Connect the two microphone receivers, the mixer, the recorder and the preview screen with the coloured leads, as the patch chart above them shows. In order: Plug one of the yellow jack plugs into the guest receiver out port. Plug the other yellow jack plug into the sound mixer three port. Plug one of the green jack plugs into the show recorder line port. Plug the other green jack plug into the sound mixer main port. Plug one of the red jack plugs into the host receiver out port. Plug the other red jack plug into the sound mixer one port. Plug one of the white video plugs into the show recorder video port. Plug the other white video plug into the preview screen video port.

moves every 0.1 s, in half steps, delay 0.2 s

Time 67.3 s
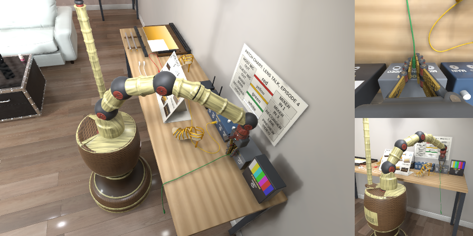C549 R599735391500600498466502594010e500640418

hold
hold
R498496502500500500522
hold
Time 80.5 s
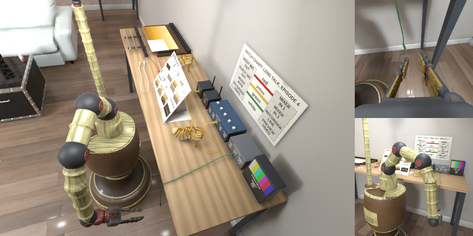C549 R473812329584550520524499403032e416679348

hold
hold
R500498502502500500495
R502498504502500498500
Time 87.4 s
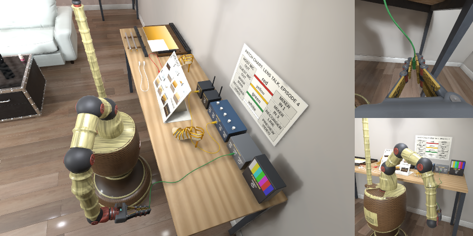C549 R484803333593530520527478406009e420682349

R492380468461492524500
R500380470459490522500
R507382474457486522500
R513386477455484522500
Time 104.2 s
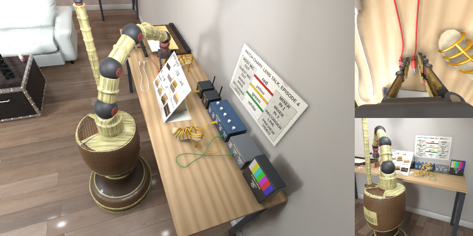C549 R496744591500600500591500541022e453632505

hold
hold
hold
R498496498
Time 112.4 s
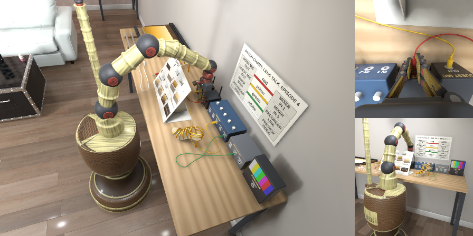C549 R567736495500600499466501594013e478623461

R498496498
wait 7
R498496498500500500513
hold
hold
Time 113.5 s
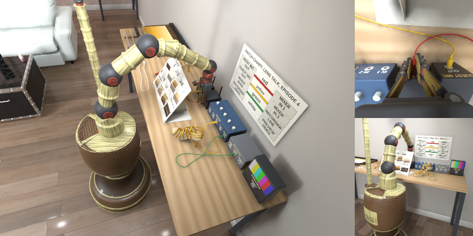C549 R567736495500600499466501594013e478623461

hold
hold
hold
hold
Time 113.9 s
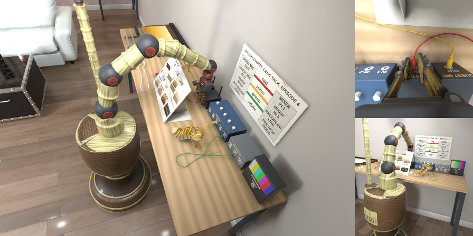C549 R567736495500600499466501594026e478623461

R496494498
R494488498
R494476498
R496464498502500498500
R494446500504498494500
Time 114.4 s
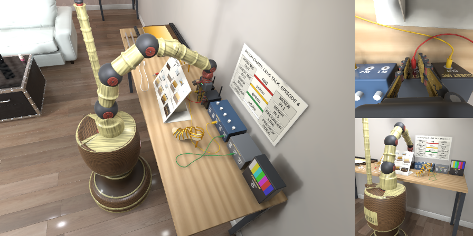C549 R566734495500600499466501594026e477622461

R490428505505498490500
R483408511507494486500
R475398515509488481500
R467392524509480476500
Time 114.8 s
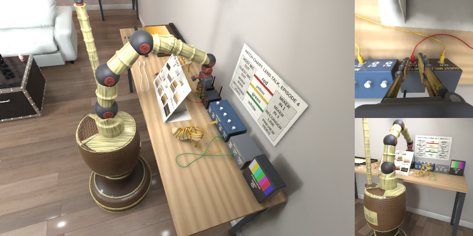C549 R565723496506600502465500594026e471618459

R460390530511472471500
R452388537508464468500
R448390539506456466500
R444392543504448464500
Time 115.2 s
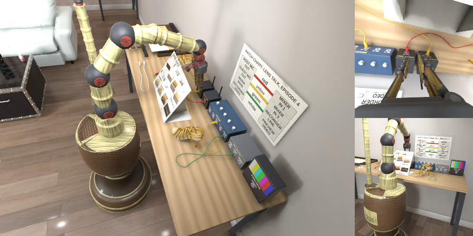C549 R558702502523597511450503587026e453608453

R444398545502444464500
R444408547498442462500
R444424547496442460500
R442444547496444458500
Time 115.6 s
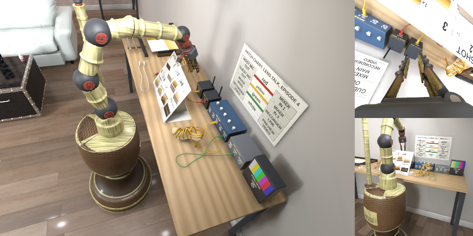C549 R545678513544586526422522558026e426602442

R442460545494446458500
R442474545492446458500
R444486545488448461500
R444496547484448465500
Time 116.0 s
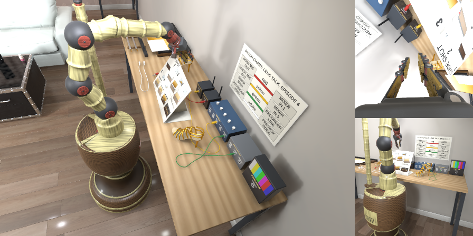C549 R535669522554574539416546528026e415603435

R447498549480450467500
R447498549478450471500
R445498549477450473500
R445496549477450473500
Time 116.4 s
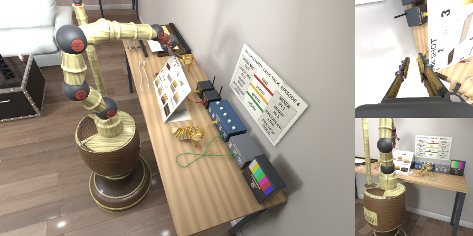C549 R523669534555566551430570486026e410604429

R447498549475450473500
R447500549475450473500
R447504549473450475500
R447512551469450478500
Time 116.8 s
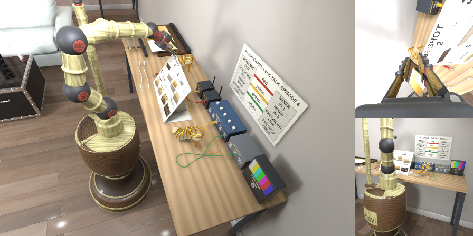C549 R513669543550566556452575455026e410604428

R447522553467450480500
R447542553463448486500
R449558553459446488500
R449576553457444490500
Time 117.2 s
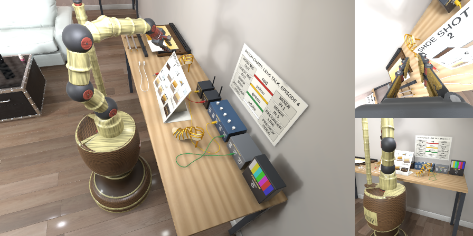C549 R503673555541572556485566426026e415604431

R449588553458442492500
R451594549460442494500
R454596544462444496500
R460598540464448500500
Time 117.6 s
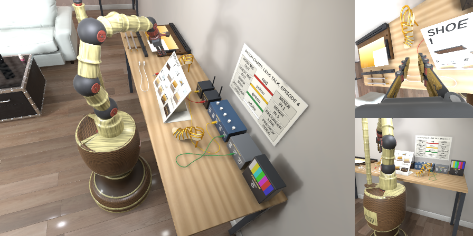C549 R493690566525586544522539411026e424603446

R468598536464452504500
R477598527466460506500
R483594519468468508500
R489582511472478509500
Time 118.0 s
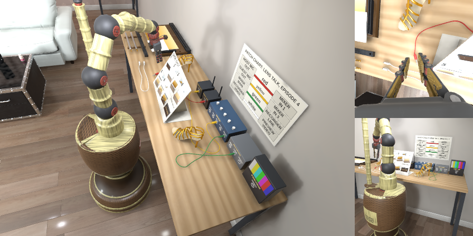C549 R485711575512596525554515417026e434608466

R492568508477486511500
R496550504480492509500
R498536500486496507500
R500518498492498502500
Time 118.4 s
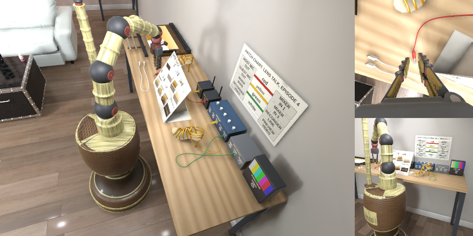C549 R484728578502600506565503424026e441616485

R500508498496500502500
hold
R498498498
hold
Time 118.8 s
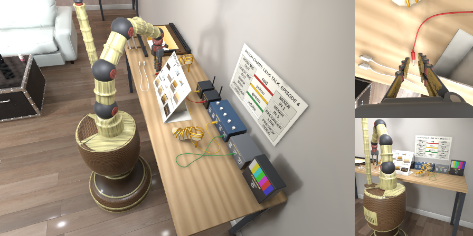C549 R484733579499600500566501425026e444620492

hold
R502508502
R506520508500500498500
R507532510
R507534510
R504532506
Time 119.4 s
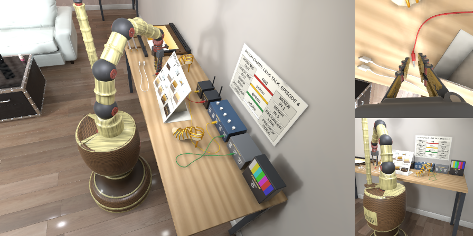C549 R485735580500600500566500425026e445621493

R500528500
R498518498
R498510498
hold
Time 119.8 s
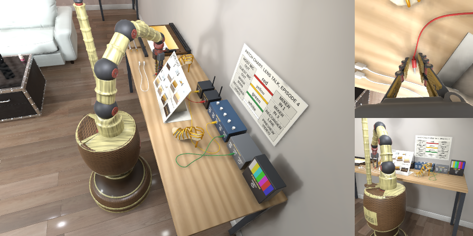C549 R486743581500600500566500425026e447624497

hold
R498498496500500500474
hold
hold
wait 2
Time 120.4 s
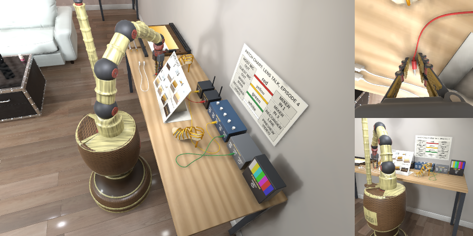C549 R486744581500600500566500425026e447625497

R498498500
hold
hold
hold
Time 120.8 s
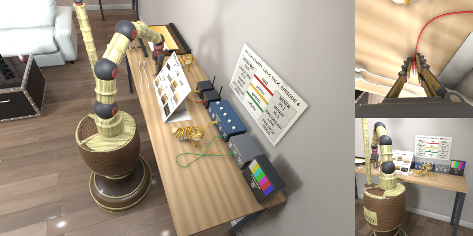C549 R486744581500600500566500425014e447625497

hold
hold
R498494498
R498490498
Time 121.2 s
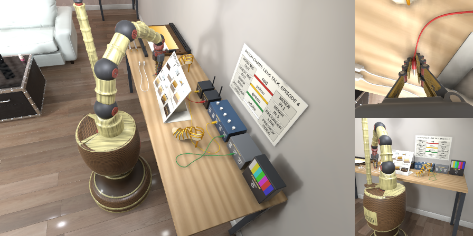C549 R486744581500600500566500425013e447625497

R498480496
R498470496
R502454498500504500500
R506442502500508498500
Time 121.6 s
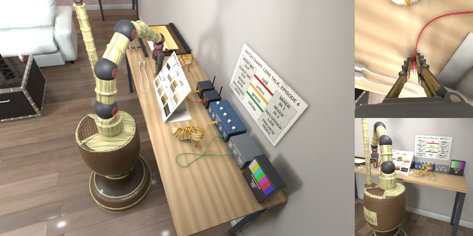C549 R486742581500600500566500425013e447624497

R516432507504518498500
R527430511506528498500
R539434514510540497500
R547440520512548495500
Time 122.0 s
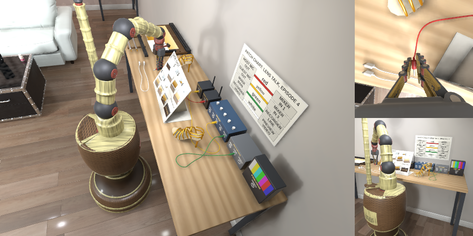C549 R488731582501600502558501419013e446621494

R553452521514556495500
R559460521514562497500
R563468517514564501500
R563472511512566503500
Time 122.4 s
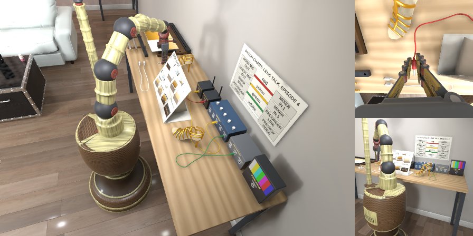C549 R499719586506599509526508404013e447619491

R562474501510566503500
R559476489506566506500
R559480477501566510500
R558482467497566512500
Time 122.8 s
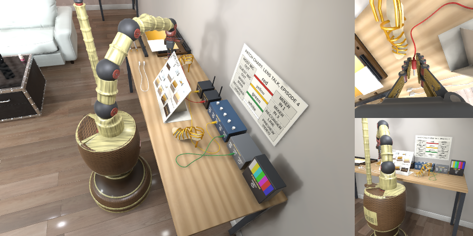C549 R512714588508599514478516404013e452620492

R558488455495564512500
R555492443493562510500
R550496429490558509500
R550498421490556509500
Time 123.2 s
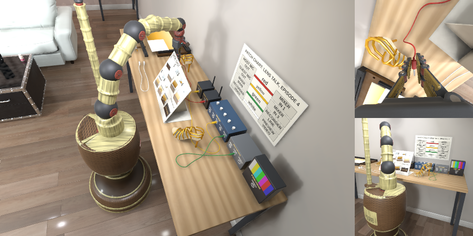C549 R525712581505599509436510424013e459622492

R547504409492552506500
R545510401492548504500
R540512394494544502500
R538514390496542502500
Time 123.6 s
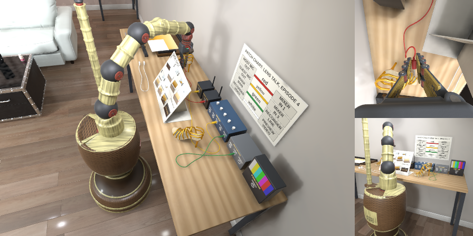C549 R535713564501600503411502455013e464622487

R538518386496540500500
R538518384496536500500
R536520384498534500500
R534518384500534500500
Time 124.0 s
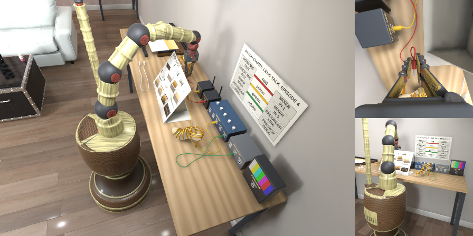C549 R544717541500600500401500483013e466619478

R534516382498534498500
R534516382498534498500
R536516382498534500500
R536514384498536500500
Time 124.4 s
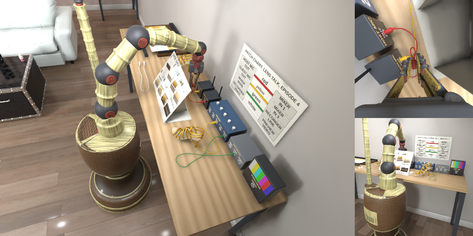C549 R552722513500600500401500511013e466616465

R534516386498538500500
R530518388498542498500
R527520396498546498500
R521522407498552500500
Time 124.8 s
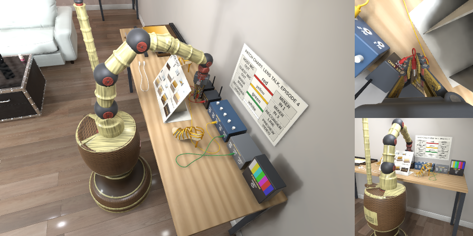C549 R558726492499600501406499534013e468616458

R516524425498556500500
R511526441498560498500
R506522462496560498500
R503516476498556500500
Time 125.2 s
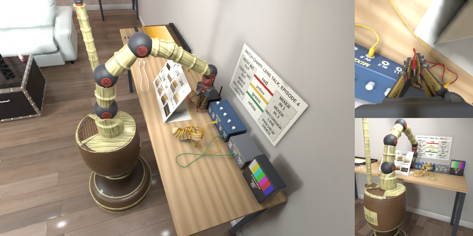C549 R563732473500600500430500571013e472617451

R501508486498546500500
R502504492498538498500
R500500498500528498500
R500498500500518500500
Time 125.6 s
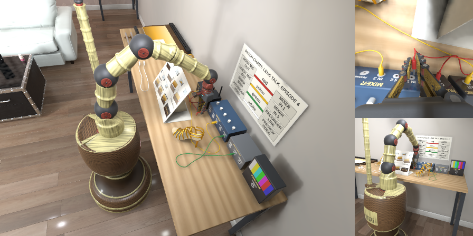C549 R564735470500600499456501590013e473618451

R500496498500510500500
R500496498500506500500
hold
hold
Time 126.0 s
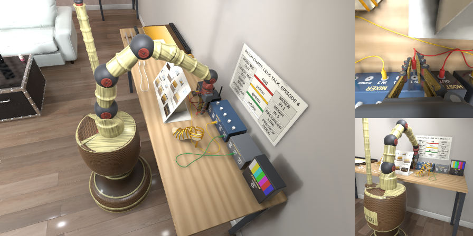C549 R564736470500600499468501595013e473618451

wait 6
R500498500
R502498500
R504500500500498500500
R504500500
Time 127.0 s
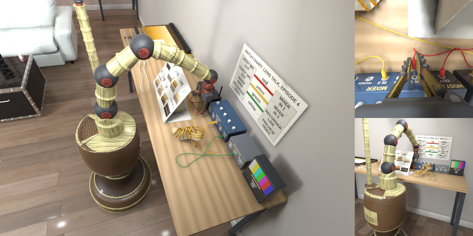C549 R564736470500600499468501595013e473618451

R504498500502498500500
R504496502
R504496500
R504498502
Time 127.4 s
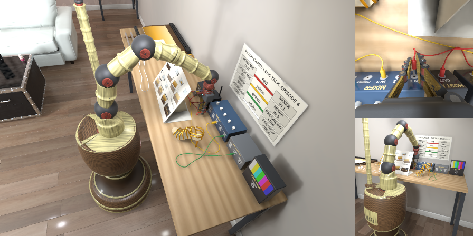C549 R566736471500600499467501594013e475619451

R506498502
R508498502
R510496501
R508496502
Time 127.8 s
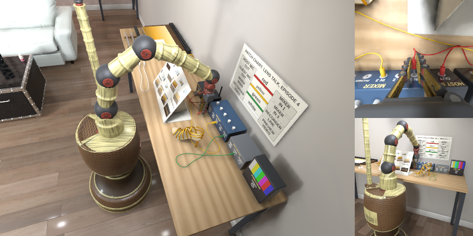C549 R567736471500600499467501594013e476619451

R508496502
R510496501500500498500
R512496503
R512496503
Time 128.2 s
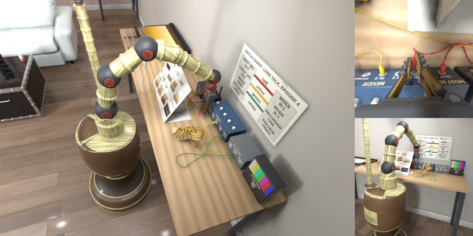C549 R569736472500600499467501594013e478621452

R512496503
R512496503
R516496505
R518498505
